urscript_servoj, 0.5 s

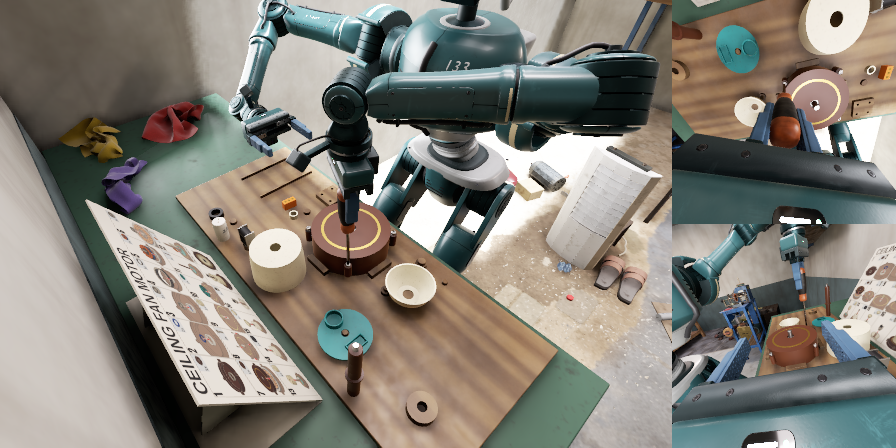R joints 111 72 -139 110 -163 -58 54, 382 -174 1010, 3 100 1, 100 -3 0, 100. L joints 124 28 -114 95 -61 82 33, 456 111 1041, -1 0 -100, -44 -90 0, 29. Torso joints 359. Base. Camera 784 460 1485, -46 -54 -71, -75 66 -1
servoj([1.9299, 1.2623, -2.4271, 1.9252, -2.8387, -1.0072, 0.9419]) # right
rq_move(24) # right
servoj([2.1567, 0.4857, -1.9870, 1.6668, -1.0617, 1.4301, 0.5721]) # left
rq_move(188) # left
set_torso([0.359])
set_base([0.000, 0.000, 0.0000])

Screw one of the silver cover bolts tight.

servoj([1.9275, 1.2602, -2.4267, 1.9235, -2.8371, -1.0075, 0.9395]) # right
servoj([2.0876, 0.5075, -1.9072, 1.6867, -1.1347, 1.4668, -0.0546]) # left
rq_move(255) # left
set_base([0.000, 0.000, -0.0001])
